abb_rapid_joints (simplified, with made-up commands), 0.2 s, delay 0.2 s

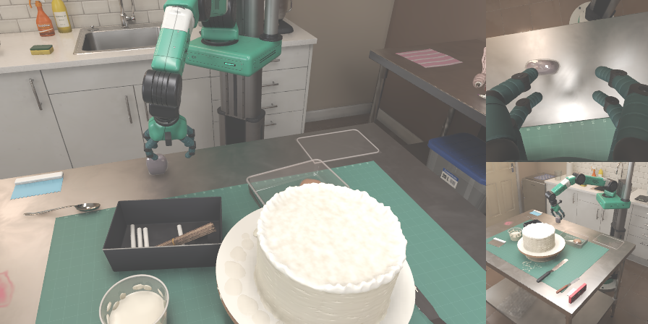R joints -22 69 52 -9 84 -103, 586 167 96, -33 -30 -90, -62 78 -3, 72, tips 18 -44 147, 18 44 147, -18 44 147, -18 -43 146. Torso joints 936. Camera 1219 745 638, -72 -40 -57, -49 87 0
MoveAbsJ [-21.7,68.5,52.1,-9.0,84.3,-103.4], v10, fine, tool0;
g_MoveTo 71.7;
Set_thumb [18.4,-43.9,146.6];
Set_index [18.4,43.7,146.8];
Set_middle [-18.4,43.7,146.7];
Set_ring [-18.4,-43.5,146.4];
Set_torso [936.2];

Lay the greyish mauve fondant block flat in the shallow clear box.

MoveAbsJ [-18.6,76.5,37.4,-13.0,97.4,-111.4], v300, fine, tool0;
g_MoveTo 72.2;
Set_thumb [18.4,-43.5,146.6];
Set_index [18.4,43.6,146.8];
Set_middle [-18.4,44.1,146.7];
Set_ring [-18.4,-43.8,146.4];
